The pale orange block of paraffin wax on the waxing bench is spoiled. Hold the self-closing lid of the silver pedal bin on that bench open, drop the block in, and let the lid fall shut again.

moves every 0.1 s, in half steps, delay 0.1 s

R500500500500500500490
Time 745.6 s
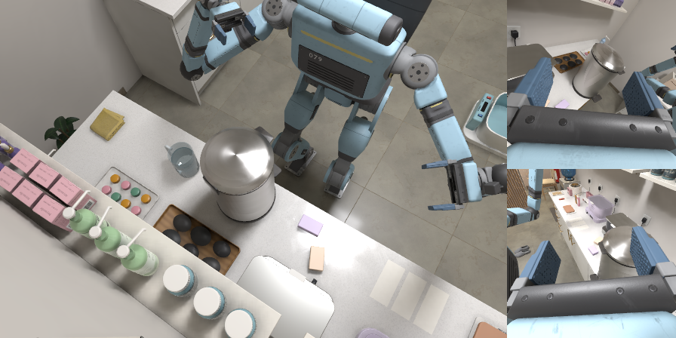C566 R472725461550507414416478450094e411815505 L591728333400507493491469595094e662816369

R500518490505498504500 L488516497504498495500
R502546473512492509478 L466542491513494488500
R505568461515490514500 L446566486518490481500
R508584454518488517487 L438580484520486477500
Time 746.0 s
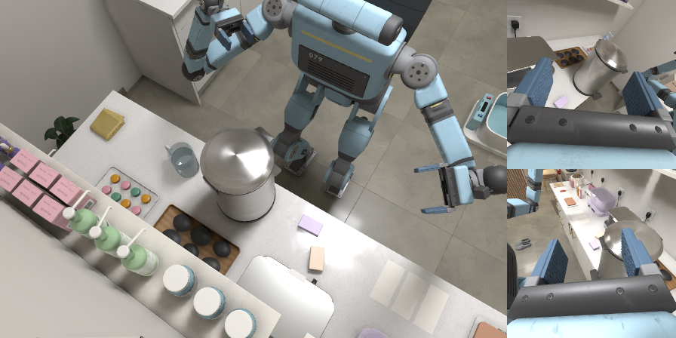C566 R472734456553516417420477444072e413820506 L584736331402516490484462591094e664817370

R513590455516488518500e524546509 L436586486521484474500e508504507
R517592457513490518488e526546508 L439590486519482473500e501502502
R520592457513492518500e522542513 L440590488518482474500
R521592459512492519488e522538516 L442590489515482474500
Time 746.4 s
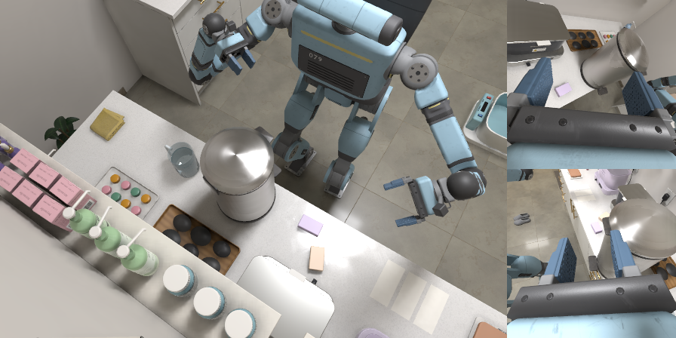C566 R476754446557533424428474435047e418830509 L570756328409537481465454582094e664818370

R524592462510492517500e523538517 L444592490514480472500
R526592465508494517489e522536519 L447592490512478473500
R526592465506494518500e522534519 L448594491512478473500
R527592467506494518488e523532517 L448596491512478473500
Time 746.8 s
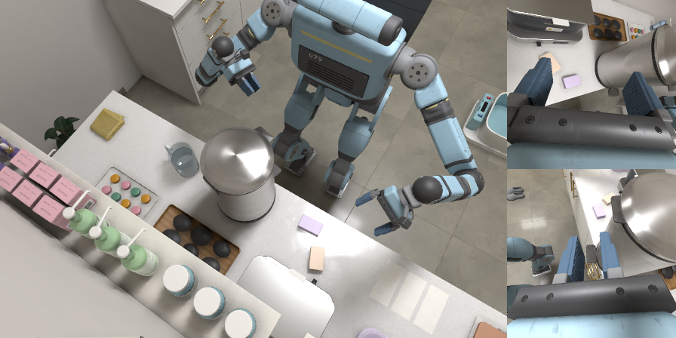C566 R482775438555545430436469430024e424839513 L558777326423557472443456569094e661818369

R527592467505496519500e525532516 L451596492509478473500
R527592469505496519495e523530517 L454596492508476474500
R527592469505496519500e523528517 L457596493506476475500
R527592469502498519495e523528517 L458598491503476475500
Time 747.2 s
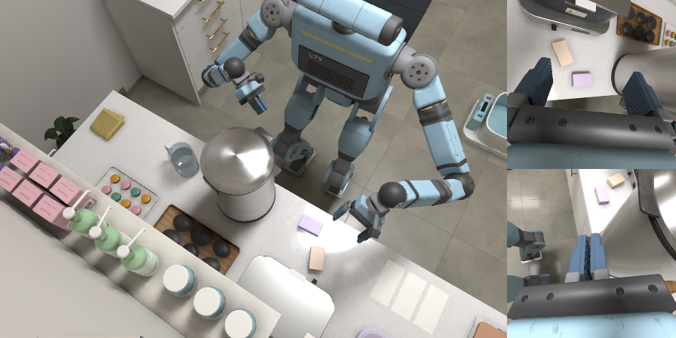C566 R488796431551555434444463426004e429845517 L548798324442573464424465555094e653821368

R527592469500498520500e522526516 L461600492503476475500
R525592471501498522500e522524513 L464598492502476476500
R524594472501500522500e522522513 L467600490500476477500
R521594471500500523500e522522513 L470602487499476478500
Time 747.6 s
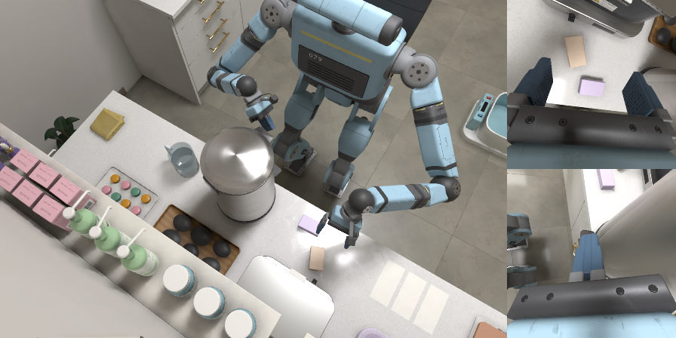C566 R494816424542563434451455425000e434851520 L539821322463582457410480539094e643826368

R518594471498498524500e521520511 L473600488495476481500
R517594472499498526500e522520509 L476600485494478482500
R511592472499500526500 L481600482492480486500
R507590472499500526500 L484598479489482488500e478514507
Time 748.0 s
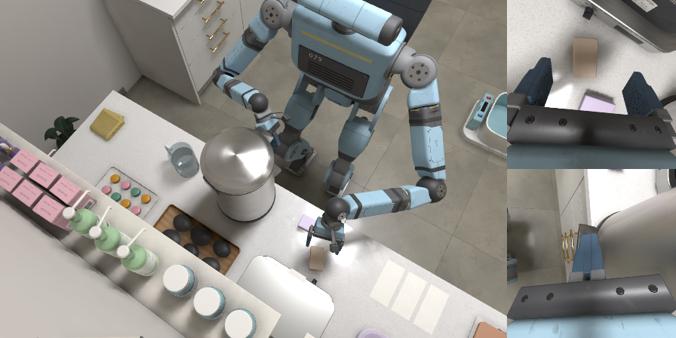C566 R497835418531569434460447425000e438855522 L535840319481584450403493525094e636831369

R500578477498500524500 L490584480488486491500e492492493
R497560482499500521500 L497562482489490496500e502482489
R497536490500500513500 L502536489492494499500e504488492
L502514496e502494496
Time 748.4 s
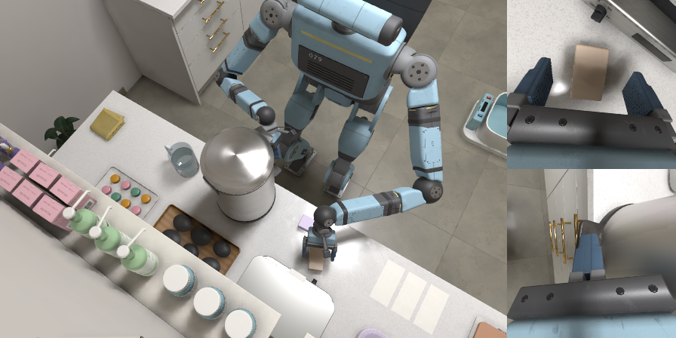C566 R497851413519572434470440426000e441857523 L533857315491580441401500515094e633830368

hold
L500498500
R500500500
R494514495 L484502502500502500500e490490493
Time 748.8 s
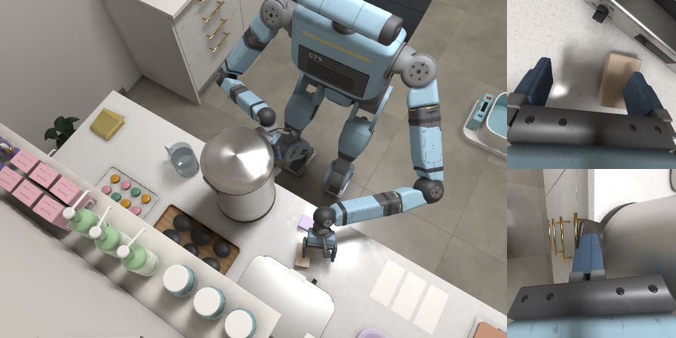C566 R497851413519572434470440426000e441857523 L533858314491580441401500515094e633830368

R484536489 L459504506500504500500e471480485
R482546489 L445506507500506500500e456486488
R490544493 L440512508500506500500e451492492
R498538497 L457524503500504500500e463486491
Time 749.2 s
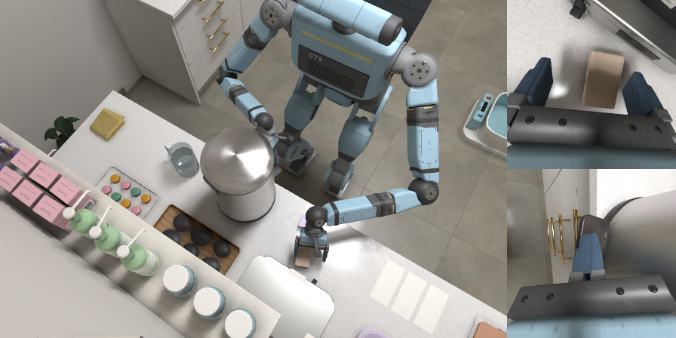C566 R494859411519572434470440426000e441858526 L522860316489580441402500519094e625827366

R500536500 L478534497e480490493
R500546500 L491540492
R500554500 L496540491
R500548500 L498528494
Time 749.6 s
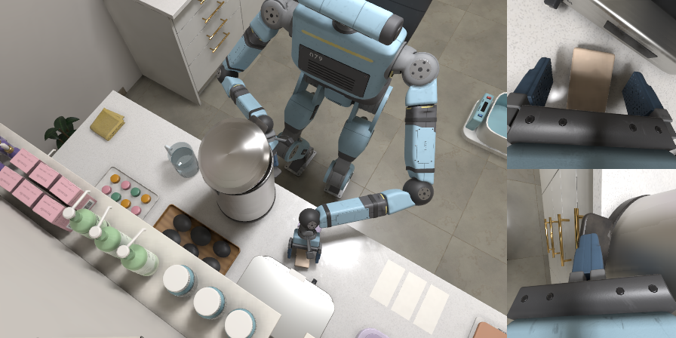C566 R494863411519571432471438427000e442858528 L519866315489580441402500519094e622826365

L498512497
hold
hold
hold
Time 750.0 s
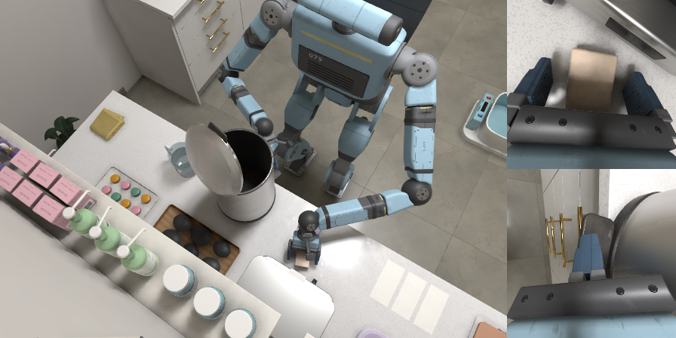C566 R494867411519572433471439427000e443859529 L519868315488580441402500519094e622827366

L500500500500500500460
L500502500502500499460
L499502498502500499460
L499500498500500500460
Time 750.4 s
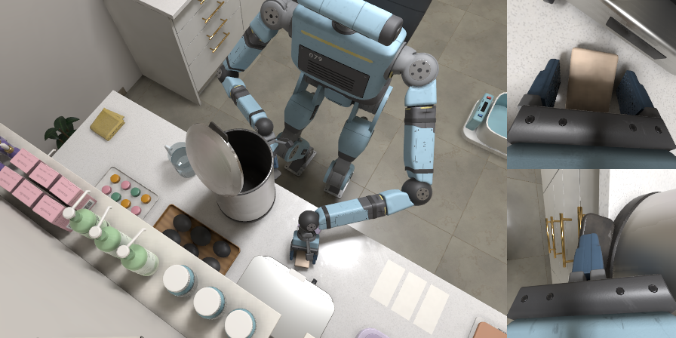C566 R494867411519572433471439427000e443859529 L519869315489580441402500519055e621827366

L500500500500500500460
L500500500500500500490
L499500498500500500490
L498482501500502500490
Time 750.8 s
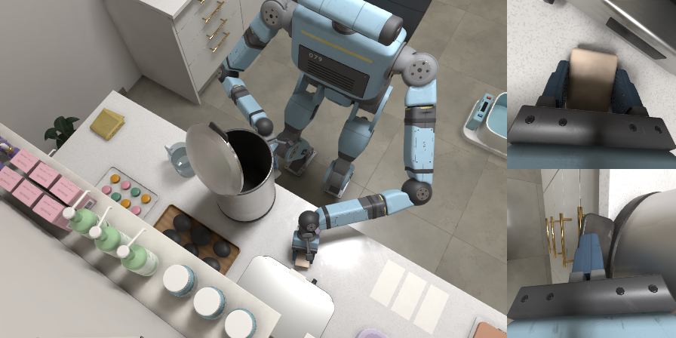C566 R494867411519572433471439426000e443859529 L519869314489580441402500519055e621827366

L498452504
L497426512500504500500
L494410525501508502500
L493402533501510502500
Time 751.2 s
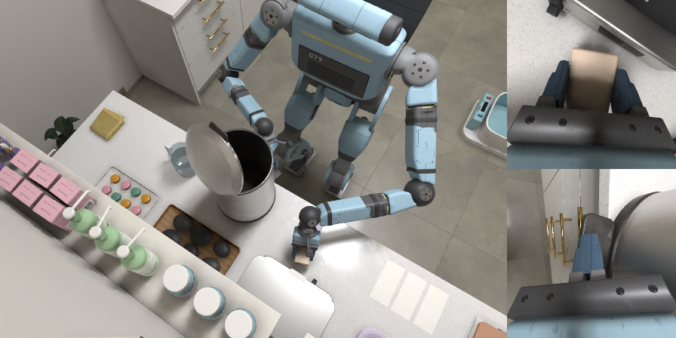C566 R494867411519572433471439426000e443859529 L519854318486580442403500523054e623823363

L491398534498510501500
L488400537498512501500
L487398540500514503500
L487398540500514503500
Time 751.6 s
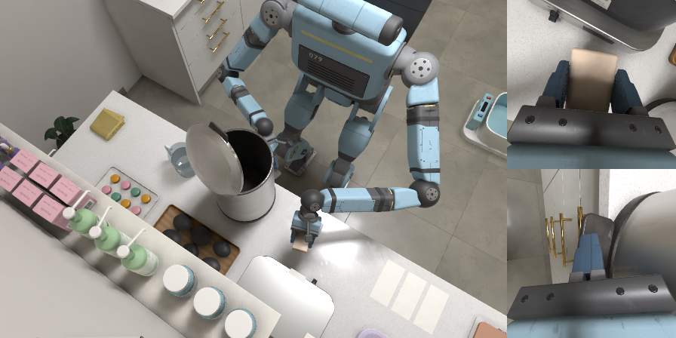C566 R494867411519572433471439426000e443859529 L516831326479579443405498532054e624816360

L487402540498514501500
L484402542497514502500
L483402543498514504500
L479404546498514504500
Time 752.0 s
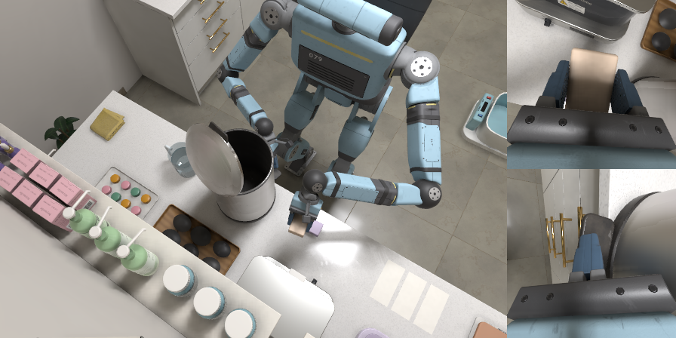C566 R494867411519572433471439426000e443859529 L514809336471578444409497542054e620808357

L476406548497516502500
L473410551497518502500
L470410553497518502500
L464414558497518502500
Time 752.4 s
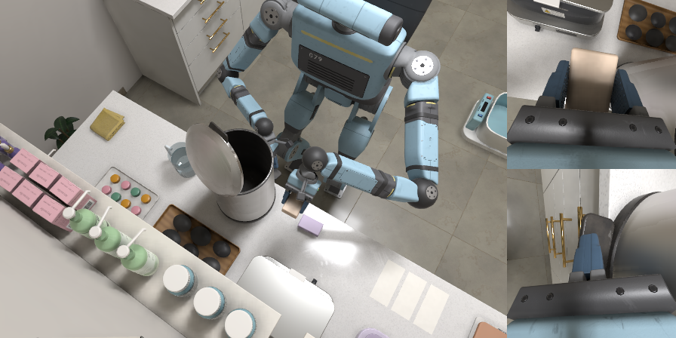C566 R494867411519572433471439426000e443859529 L508789347463576447416496554054e612799355

L457420563497520502500
L450432566497522502500
L439444569496522501500
L428464570497520500500
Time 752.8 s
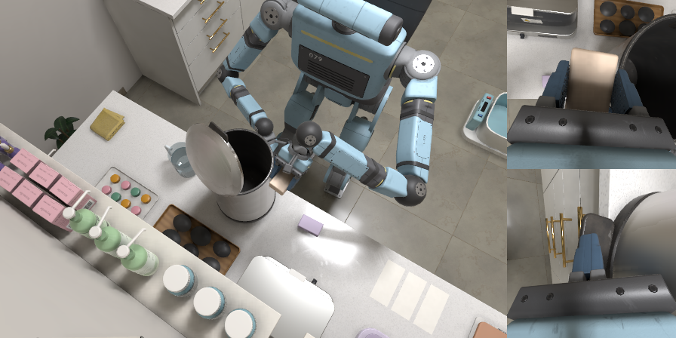C566 R494867411519572433471439426000e443859529 L497773362453574451425497567054e599791355

L420486570499520498500
L418508567499520498500
L416524561499516498500
L423536551500512497500
